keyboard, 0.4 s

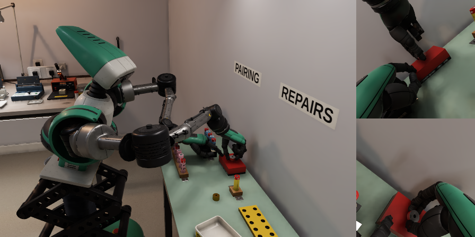R 207 550 918, -1 100 -3, 97 1 24, 16, tips 16 31 124, 24 60 126, 6 62 125, -10 40 59, -21 40 54. L 113 587 963, 41 91 -1, -91 41 -2, 0, tips 33 -78 95, 29 -110 121, 5 -40 64, -10 -38 59, -22 -38 54. Base. Camera 1402, 0 39 92, 100 1 0

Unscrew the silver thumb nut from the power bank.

R> a3 w1 q40 j1 x15 thumb -1 0 -1 ring 0 1 -1 little 0 0 -1
